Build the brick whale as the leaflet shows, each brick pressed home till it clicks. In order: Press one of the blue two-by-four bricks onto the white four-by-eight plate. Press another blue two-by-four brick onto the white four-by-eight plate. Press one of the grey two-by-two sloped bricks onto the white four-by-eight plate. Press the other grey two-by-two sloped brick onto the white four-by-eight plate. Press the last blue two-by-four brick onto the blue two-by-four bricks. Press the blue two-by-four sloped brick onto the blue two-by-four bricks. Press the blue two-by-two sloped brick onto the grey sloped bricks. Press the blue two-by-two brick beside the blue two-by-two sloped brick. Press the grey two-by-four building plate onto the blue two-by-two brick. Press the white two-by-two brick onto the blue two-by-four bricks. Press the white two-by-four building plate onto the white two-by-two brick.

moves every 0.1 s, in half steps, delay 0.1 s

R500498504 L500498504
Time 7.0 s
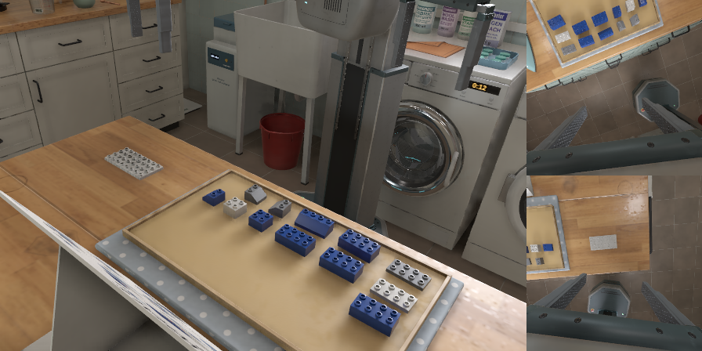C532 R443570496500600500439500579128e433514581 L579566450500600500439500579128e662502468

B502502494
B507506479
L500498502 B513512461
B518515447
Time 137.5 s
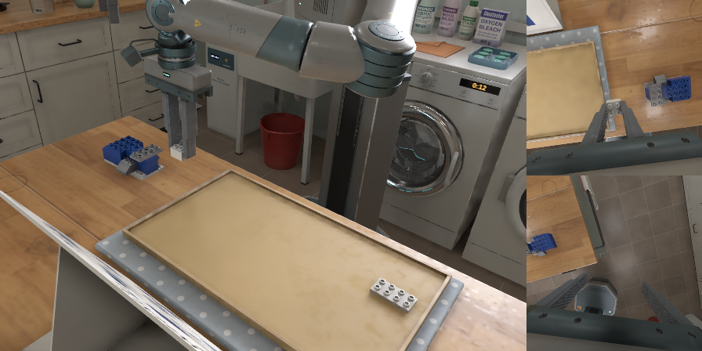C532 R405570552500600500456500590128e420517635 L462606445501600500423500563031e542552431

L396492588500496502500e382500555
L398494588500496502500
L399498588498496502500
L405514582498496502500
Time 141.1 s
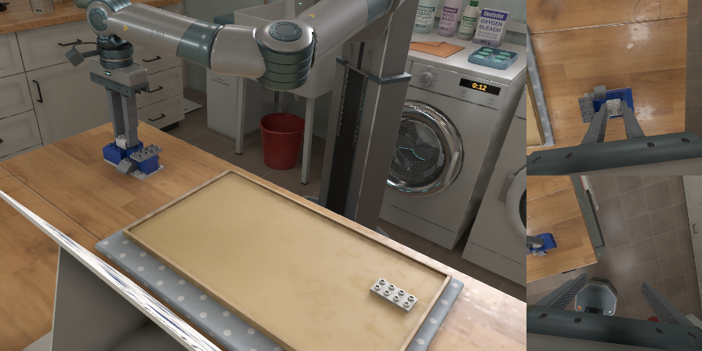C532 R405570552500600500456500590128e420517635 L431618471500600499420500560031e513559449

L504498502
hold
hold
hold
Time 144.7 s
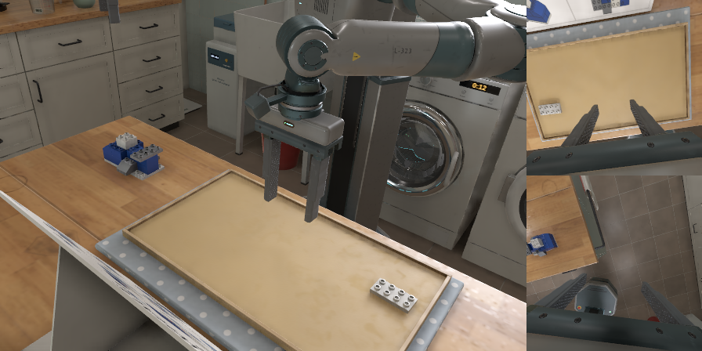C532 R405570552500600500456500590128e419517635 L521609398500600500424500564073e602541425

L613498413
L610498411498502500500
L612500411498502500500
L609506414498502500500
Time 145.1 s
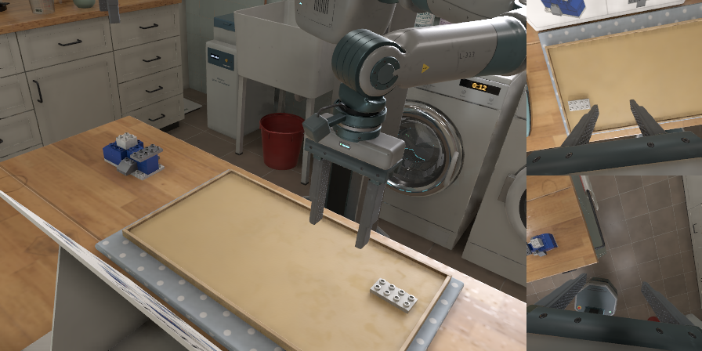C532 R405570552500600500456500590128e419517635 L539609384500600500424500565073e613537428

L609516416
L589528430498502500500
L562540453
L531540477
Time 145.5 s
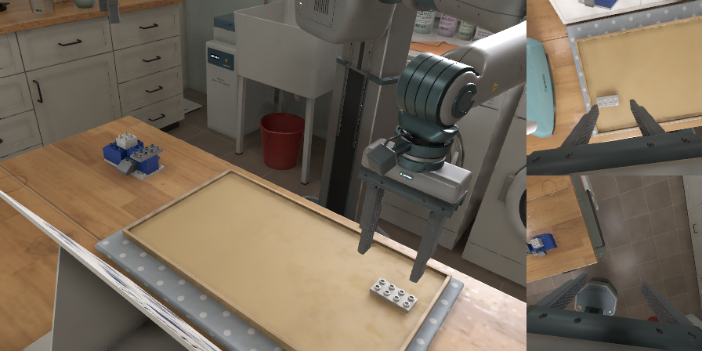C532 R405570552500600500456500590128e419517635 L554613372499600500425499566073e617535429

hold
L504510500
hold
hold
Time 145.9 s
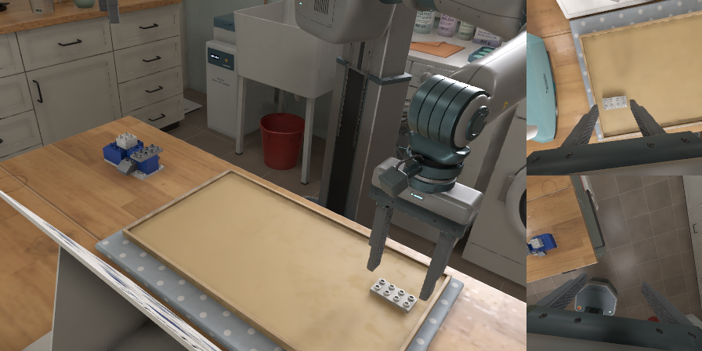C532 R405570552500600500456500590128e419517635 L556617370500600500425500566073e617535429

hold
hold
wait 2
L498496504
hold
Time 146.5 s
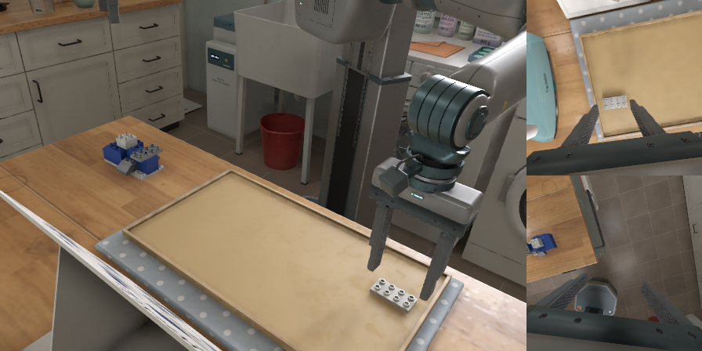C532 R405570552500600500456500590128e419517635 L556617370500600500425500566073e617535429

hold
hold
L500506502
L500516502
L500530502
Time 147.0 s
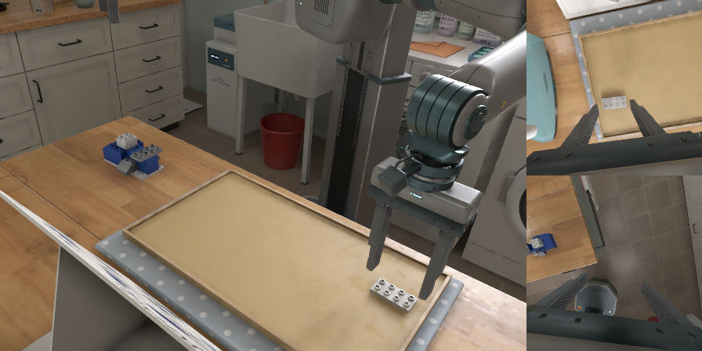C532 R405570552500600500456500590128e419517635 L555617370500600500425500566073e617536429

L500538502
L502536502
L502530504
L502516504500500500500
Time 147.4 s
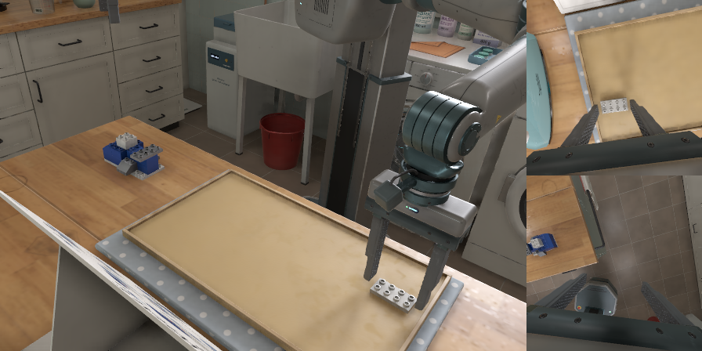C532 R405570552500600500456500590128e419517635 L555623370500600500425500566073e616537429

hold
hold
L500498502500500500477
hold
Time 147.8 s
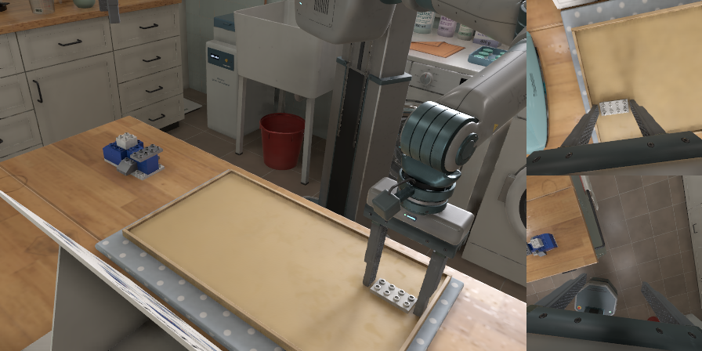C532 R405570552500600500456500590128e419517635 L555625371500600500425500566073e616538429

hold
hold
L502494502
L502476502
L500452504500502500500
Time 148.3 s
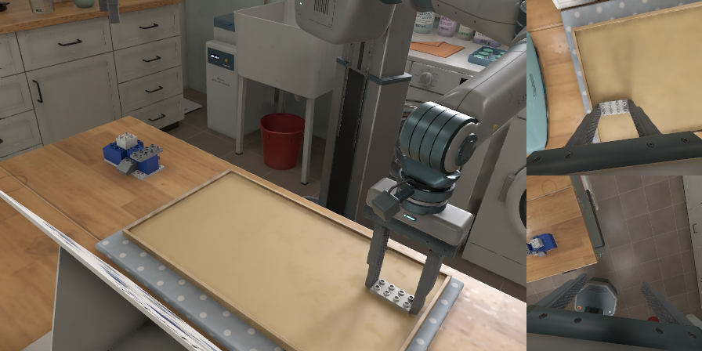C532 R405570552500600500456500590128e419517635 L555625370500600500425500566063e615538429

L488420512500510500500
L473400527500518500500
L448406546500528500500
L425430567500532500500
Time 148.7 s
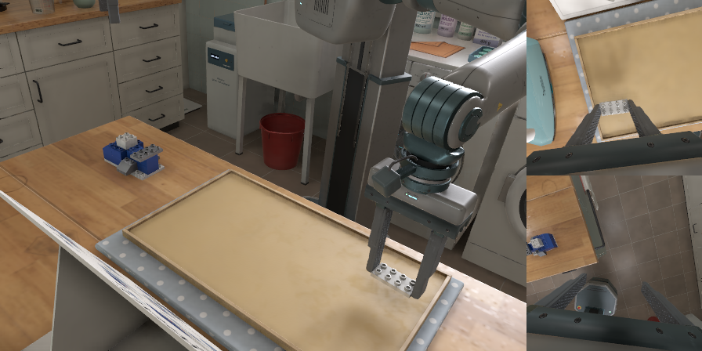C532 R405570552500600500456500590128e419517635 L553613372500600500429500570063e617535429

L405458582500536500500
L396478588500536500500e453518484
L394488590502536500500e443520482
L394492592502536500500
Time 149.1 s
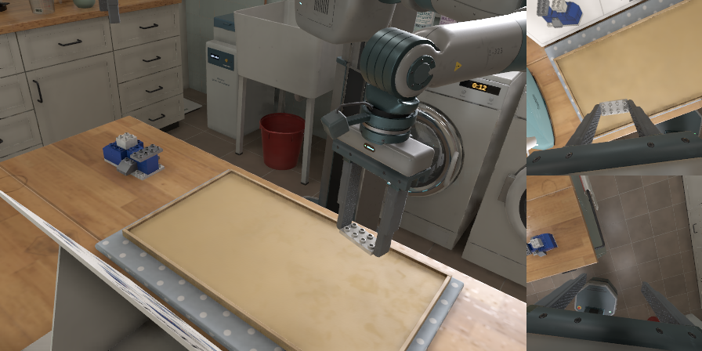C532 R405570552500600500456500590128e419517635 L538606385500600499444500583063e611537427

L394490592502536500500
L394492592500536500500
L392492592500536500500
L392492592500536500500
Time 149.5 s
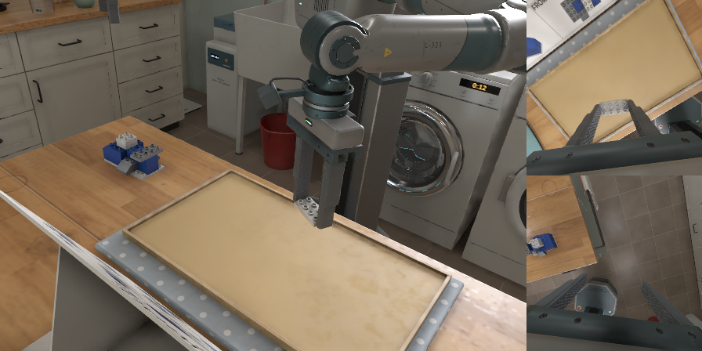C532 R405570552500600500456500590128e419517635 L520605399500600500462500593063e600541425

L392492592500536500500
L394492590500536500500e400522492
L394492590500536500500
L394492590500536500500
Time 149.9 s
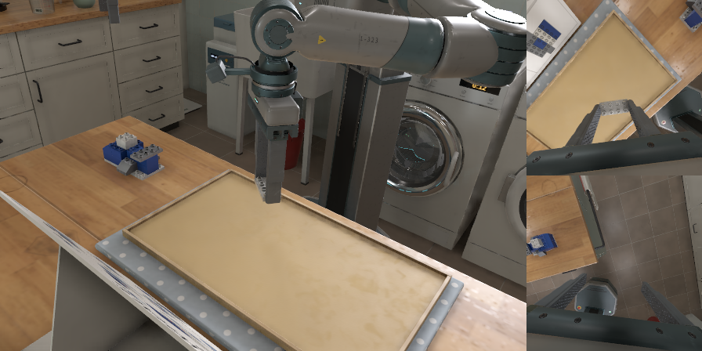C532 R405570552500600500456500590128e420517635 L503605413500600500482500598063e585545423

L394492592502536502500
L394492592500536502500
L394492592500536500500
L394492590500536500500
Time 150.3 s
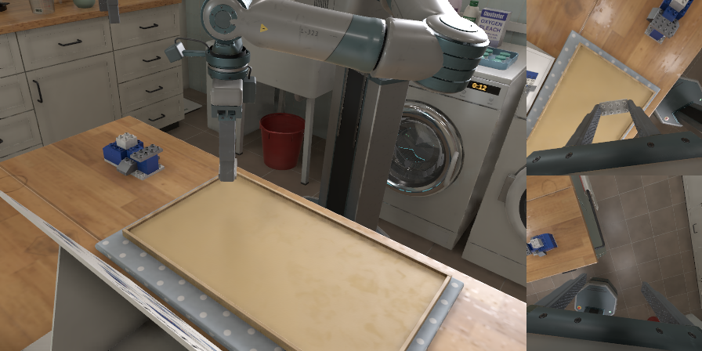C532 R405570552500600500456500590128e420517635 L485604427500600500502500600063e567548424

L392492590500536500500
L394492590500536500500
L392492592500536502500e377502537
L394492590500536502500
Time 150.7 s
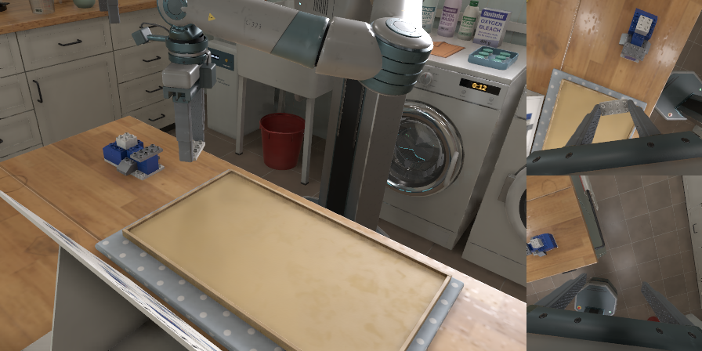C532 R405570552500600500456500590128e420517635 L467603441501600500522500598063e548550428

L394492590498536502500
L394492590498536502500
L394494590498536502500
L396498590500536500500
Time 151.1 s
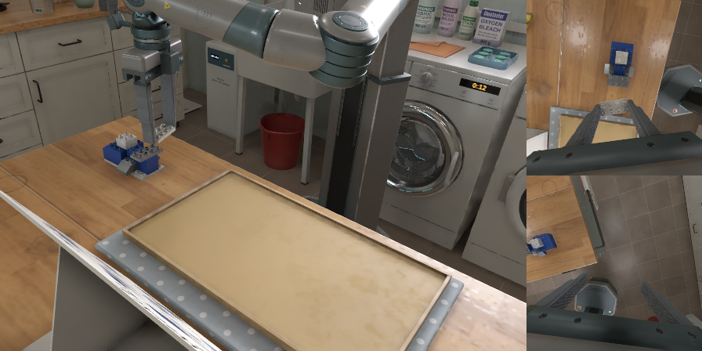C532 R405570552500600500456500590128e419517635 L450602455500600500541500591063e529550436

L399514586500534502500
L411534576500530502500
L440552552
L469556529
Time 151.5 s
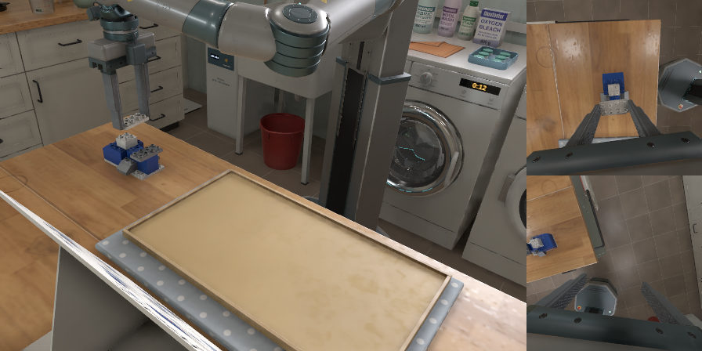C532 R404570552500600500456500590128e419516635 L433605469501600500558500582063e513551447

L490540510
hold
hold
hold
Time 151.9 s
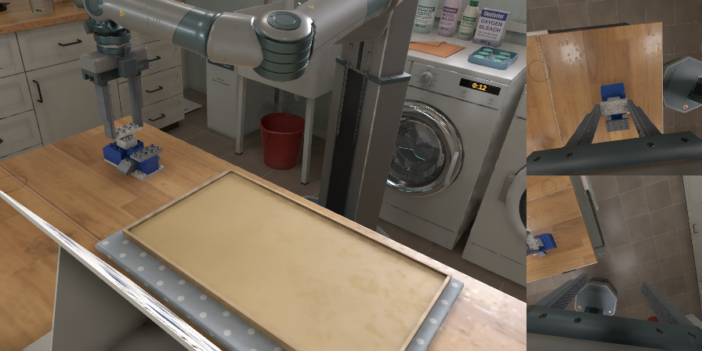C532 R405570552500600500456500590128e419516635 L431611471500600500559500580063e513554448

hold
hold
hold
L504500500
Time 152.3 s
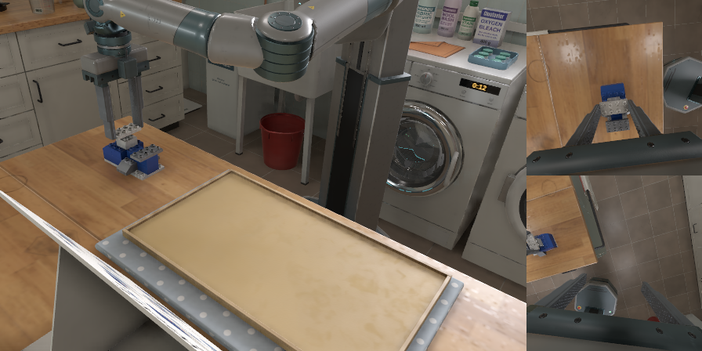C532 R405570552500600500456500590128e420516635 L431611471500600500559500580063e513554448

hold
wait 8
L502500500
L504504500
hold
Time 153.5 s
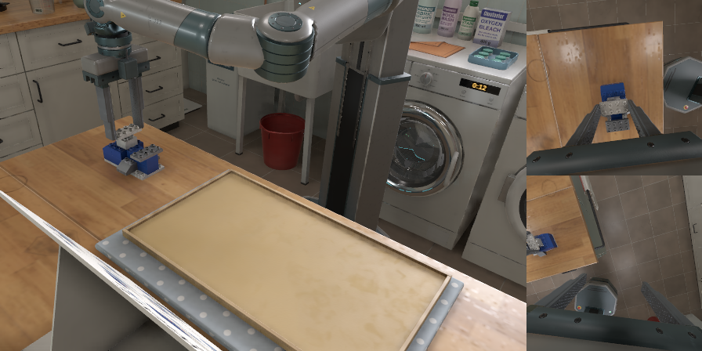C532 R405570552500600500456500590128e419516635 L431612471500600500559500581063e513554448

L504506500
L502504500
L502506500
L502512502
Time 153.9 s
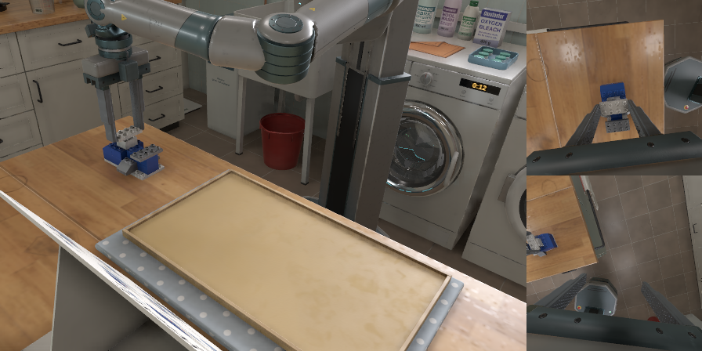C532 R405570552500600500456500590128e419516635 L431613470500600500559500581063e513555448

L502518502e494502504
L502524502e496506504
L502528502
hold
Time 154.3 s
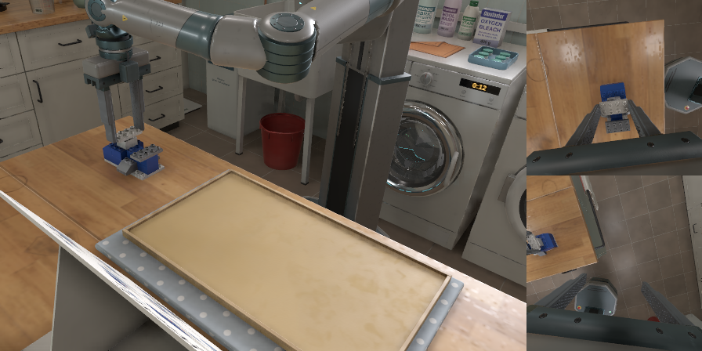C532 R405570552500600500456500590128e419517635 L431613470499600500559501581063e513554447

hold
L502508502
L502498502500500498500
hold
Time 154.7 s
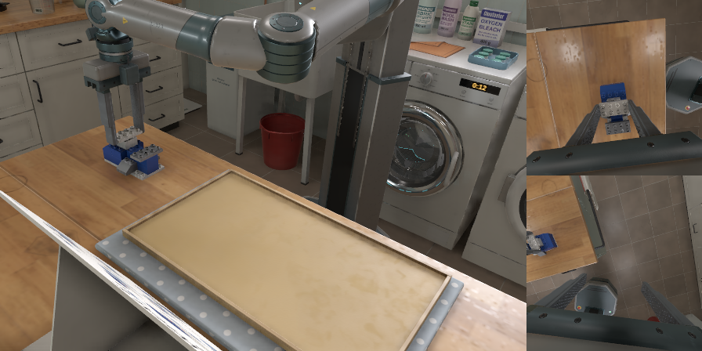C532 R405570552500600500456500590128e419517635 L431614470499600500559501581063e513555448

L502496502
hold
hold
hold
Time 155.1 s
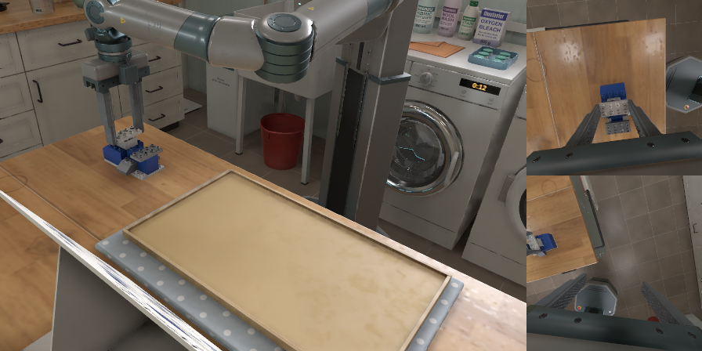C532 R404570552500600500456500590128e420517635 L431614471500600500559500580063e513555448

L502494500
L502492500
hold
L502494502
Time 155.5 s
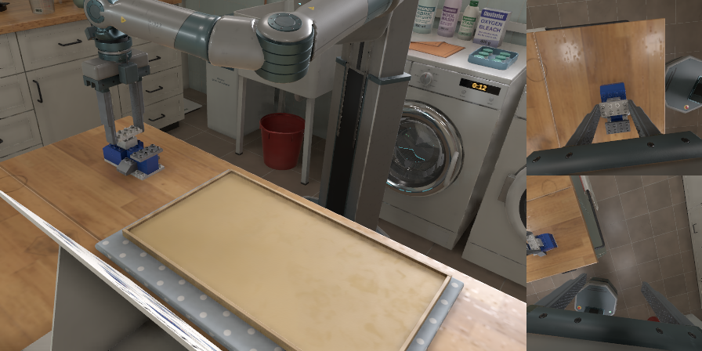C532 R405570552500600500456500590128e420517635 L431614470500600500559500581063e513554448

hold
hold
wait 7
L502500502500502500500
L502502502
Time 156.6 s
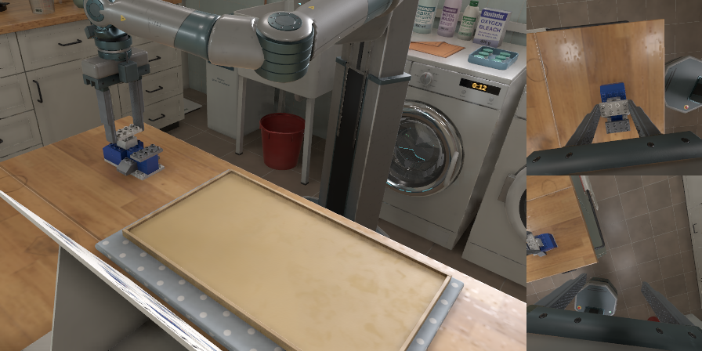C532 R405570552500600500456500590128e420517635 L431613471500600500559500580063e513554448

L502504502
L502504502
L502506502
L502512500
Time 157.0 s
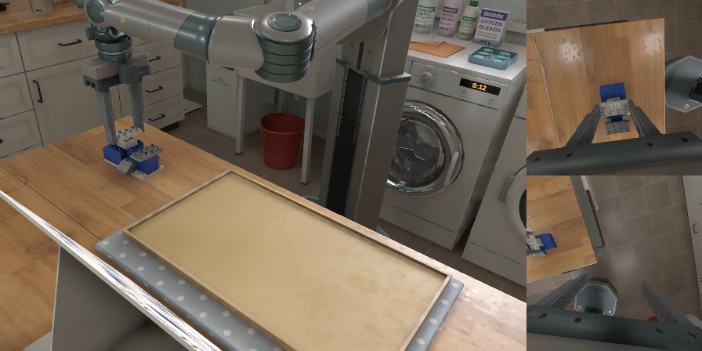C532 R405570552500600500456500590128e420517635 L431614471500600500560500580063e513555448

L502518500
L502520500
L502522500
L502518500
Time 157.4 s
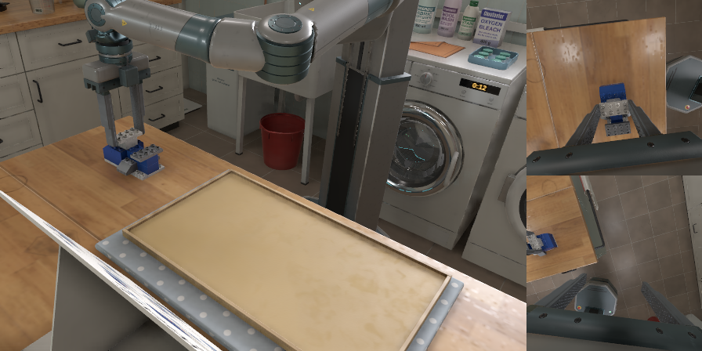C532 R405570552500600500456500590128e419517635 L431616471500600500560500580063e513555448

L502516500
L502508500
L504500500
L504498500
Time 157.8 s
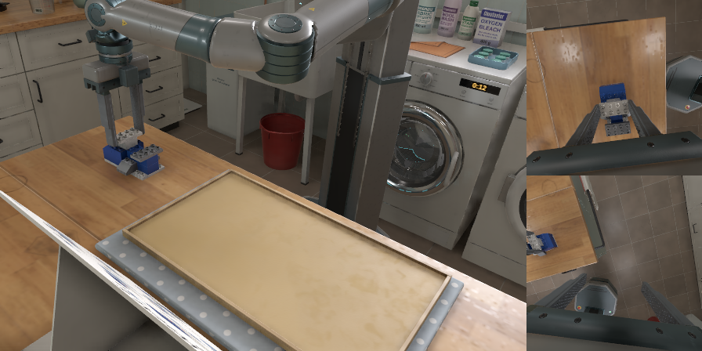C532 R405570552500600500456500590128e419517635 L431616471500600500560500580063e513555448

hold
hold
hold
hold
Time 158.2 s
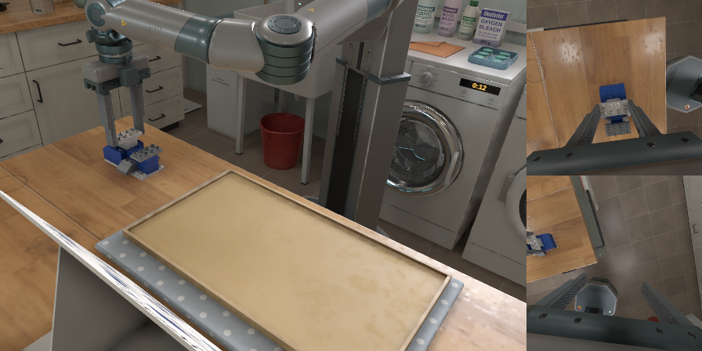C532 R405570552500600500456500590128e420517635 L431616471500600500560500580063e513555448

hold
L502498500500500500512
hold
hold
hold
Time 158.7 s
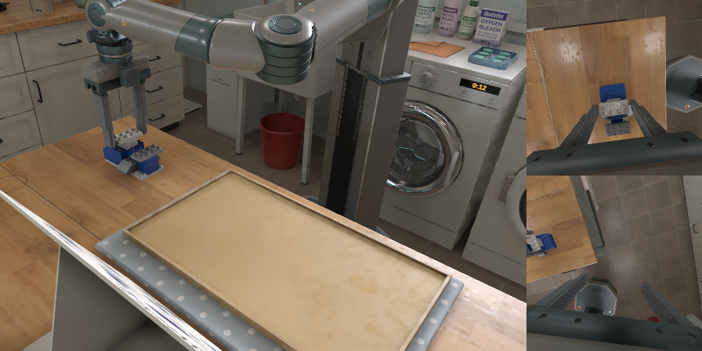C532 R405570552500600500456500590128e420517635 L431616470500600500560500580075e513555448

L502488502
L502472502
L502448502
L504422500
L510400498
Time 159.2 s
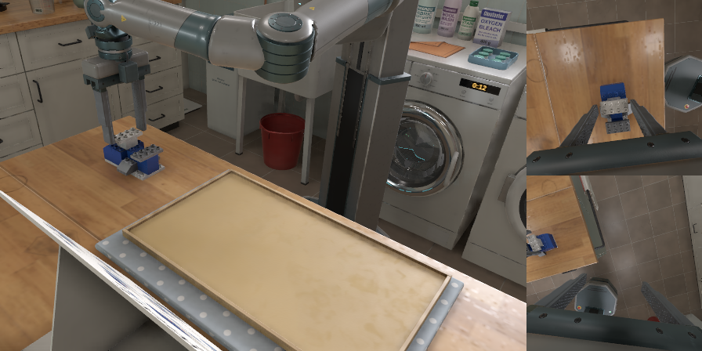C532 R405570552500600500456500590128e420517635 L431611470500600500560500580075e513552447

L516388491e498438490
L523386485500500498525e505418484
L533392479e515406477
L535406477e523422477
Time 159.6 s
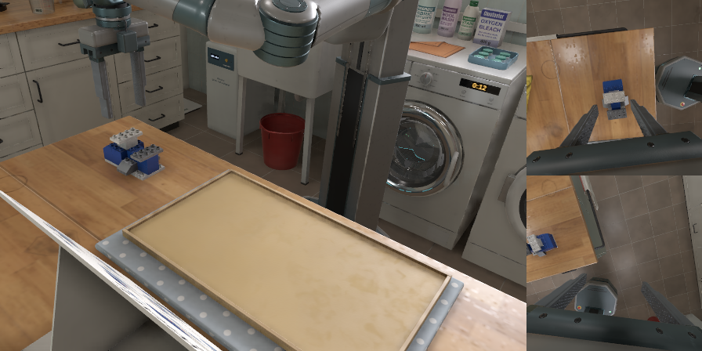C532 R405570552500600500456500590128e420517635 L433594469500600500560500580091e514540444

L531426481e521440481
L523452487e516464489
L514474493e506480496
Le498490502
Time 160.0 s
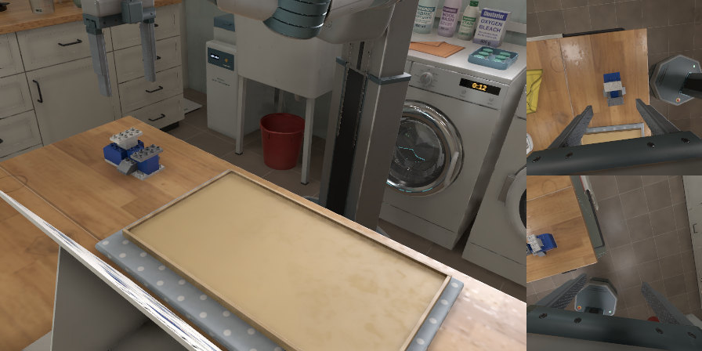C532 R405570552500600500456500590128e419517635 L438582466500600500560500580100e518532441

hold
hold
hold
hold
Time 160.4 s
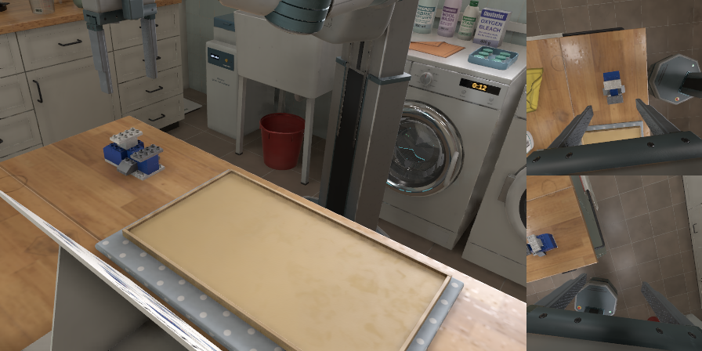C532 R405570552500600500456500590128e419516635 L438582465501600500560500580100e518532441

hold
hold
hold
hold
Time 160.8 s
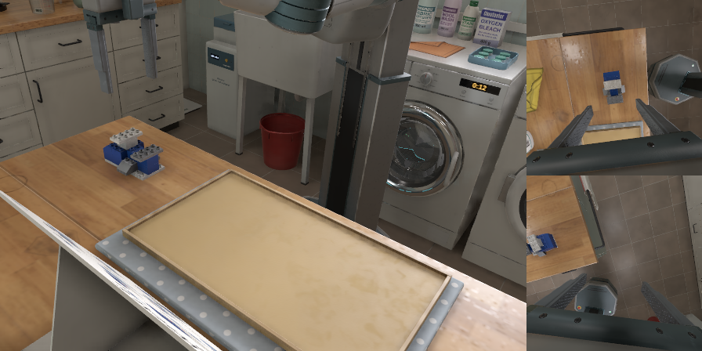C532 R405570552500600500456500590128e419516635 L438582465501600500560500580100e518532441

hold
hold
hold
hold
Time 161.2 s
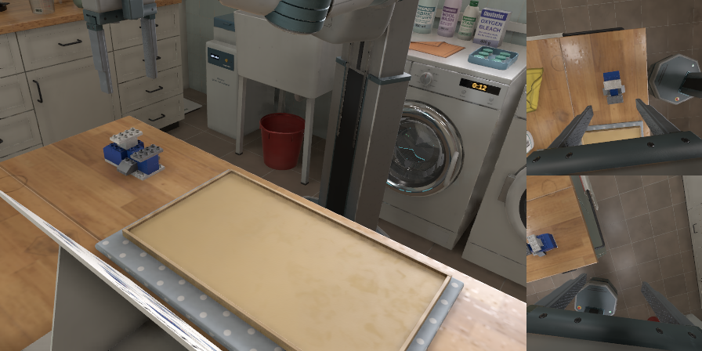C532 R405570552500600500456500590128e419516635 L438582465501600500560500580100e518532441

done
